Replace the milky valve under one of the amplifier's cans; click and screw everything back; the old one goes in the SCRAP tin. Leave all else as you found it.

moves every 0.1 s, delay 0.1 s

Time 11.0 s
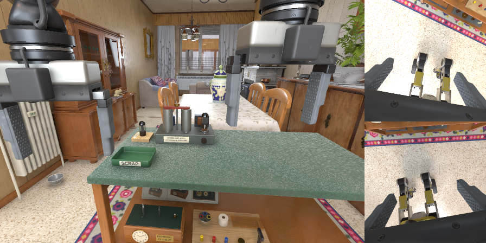C518 R530523311500600500600500508110e585486267 L454534307500600500600500508110e401492260 E495518

hold
R500498500 L500498500
R500494500e500494500 L500494500e500494500
R500489500e500488500 L500489500e500488500
R500484500e500483500 L500484500e500483500
R500479500e500481500 L500479500e500481500
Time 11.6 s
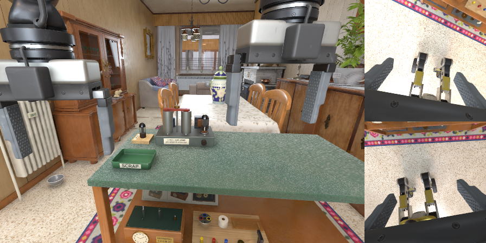C518 R530523311500600500600500508110e584486267 L454534307500600500600500508110e401492260 E495518

R500474500e499479500 L500474500e501479500
R500476500e499479500 L500476500e501479500
R500479500e500480500 L500479500e500479500
R500481500e500480500 L500481500e500480500
R500480500e500480500 L500480500e500480500
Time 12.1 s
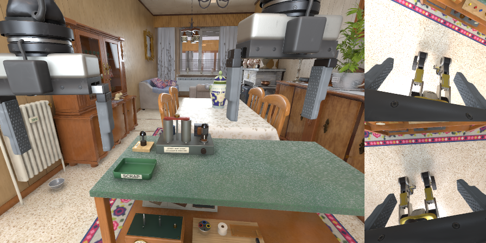C518 R530521311500600500600500508110e584485267 L454532307500600500600500508110e402491260 E495518

R500481500e500480500 L500481500e500480500
R500481500e500480500 L500481500e500480500
R500480500e500480500 L500480500e500480500
R500481500e500480500 L500481500e500480500
R500481500e500480500 L500481500e500480500
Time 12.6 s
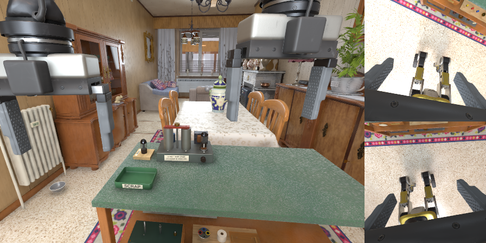C518 R530521311500600500600500508110e584485267 L454532307500600500600500508110e402491260 E495518

R500481500e500480500 L500481500e500480500
R500479500e500480500 L500479500e500480500
R500480500e500480500 L500480500e500480500
R500480500e500480500 L500480500e500480500
R500481500e500480500 L500481500e500480500
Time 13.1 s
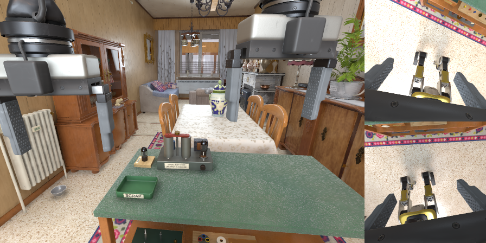C518 R530521311500600500600500508110e584485267 L454532307500600500600500508110e402491260 E495518

R500481500e501480500 L500481500e500481500
R500483500e501481500 L500483500e499481500
R500488500e502483500 L500488500e498483500
R500494500e502490500 L500494500e499490500
Le499498500
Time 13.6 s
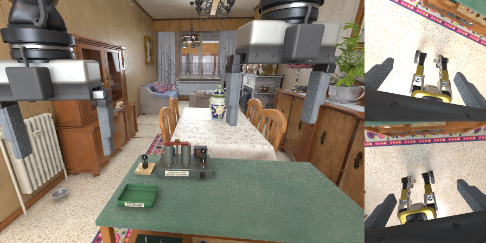C518 R530523311500600500600500508110e585486267 L454534307500600500600500508110e401492260 E495518

hold
R500499500
hold
hold
B503500497
B511500488
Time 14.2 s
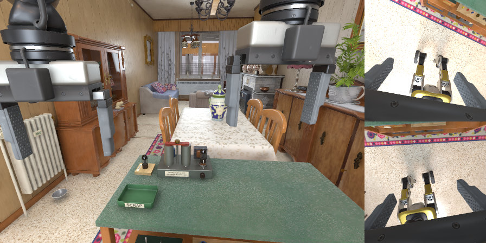C518 R530523311500600500600500508110e585486267 L454534307500600500600500508110e401492260 E495518

B522500475
R501501503 B534499463
L501501503 B545498452
B553497444
R501500501 B558497437
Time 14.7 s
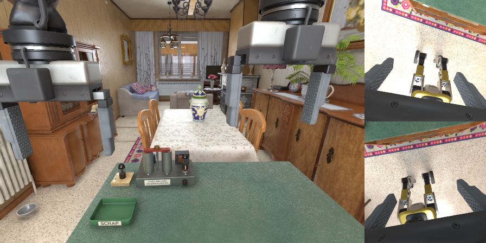C518 R531523311500600500600500508110e585486267 L454534307500600500600500508110e401492260 E495518

R501500500 B561496433
B563496431
B562496432
B559496435
L501499499 B554497441
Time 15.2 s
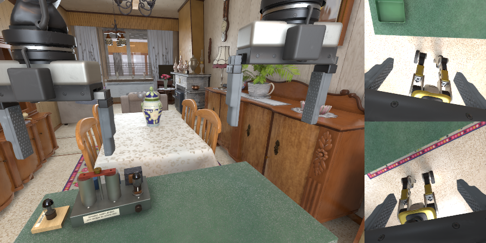C518 R531523311500600500600500508110e585486266 L454534307500600500600500508110e402492260 E495518

B546498450
B537498460
L499499498 B526499471
B515500483
R499499498
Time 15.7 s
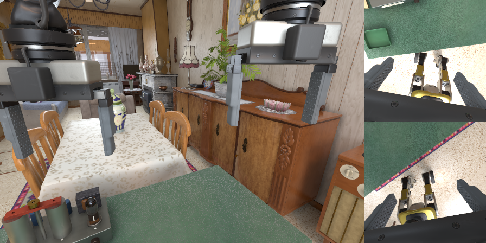C518 R531523311500600500600500508110e585486266 L454534307500600500600500508110e401492259 E495518

hold
L499500498
hold
L500500501
hold
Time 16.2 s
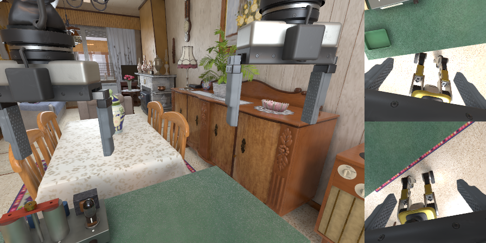C518 R530523311500600500600500508110e585486267 L454534307500600500600500508110e401492260 E495518

R500500500
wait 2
E505502
E525508
E555519
E588530
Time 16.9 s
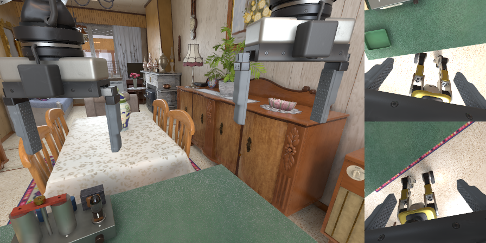C520 R538522308500600500600500499110e588485258 L462533311500600500600500499110e405491269 E501520

E614539
E627543
E625542
E607536
E575526
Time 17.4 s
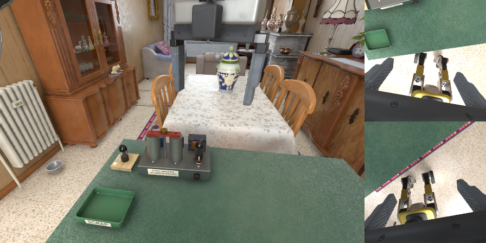C532 R579517267500600500579500439110e589480198 L520528315500600500579500439110e449486316 E537532

hold
hold
hold
hold
hold
hold
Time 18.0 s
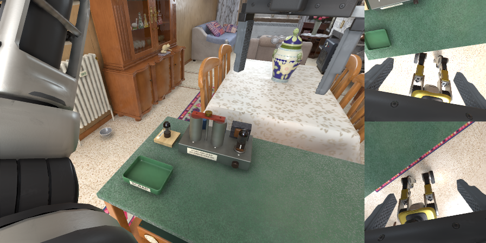C535 R584516255500600500570500428110e584478185 L532527311500600500570500429110e462485322 E545535

hold
L500500501
L503500505500500499500
L509502514499500497500
L514504525499501496500e506514512
L517507537499501495500e509520516
L519512548498499494500e509524518
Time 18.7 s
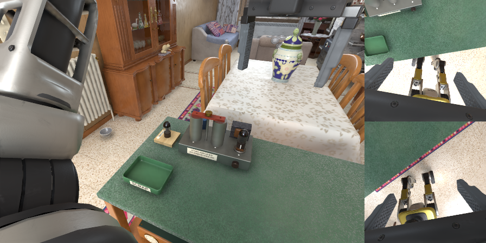C535 R584516255500600500570500428110e584479185 L538528322506600499569495428110e464490326 E545535

L517519558499498494500e509528519
L511526566500497495500e508532519
L503535571500495497500e506536519
L493543573501494500500e504537517
L483549570502493502500e502537515
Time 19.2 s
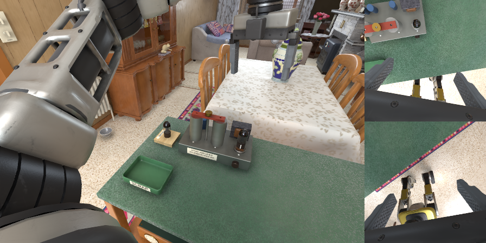C535 R584516255500600500570500428110e584478185 L541545358512599498574490433110e469508336 E545535

L474551564502493504500e500535512
L468550555501494505500e498531509
L467544543501495506500e496527506
L470536532501495506500e497521504
L478525520501497505500e497515502
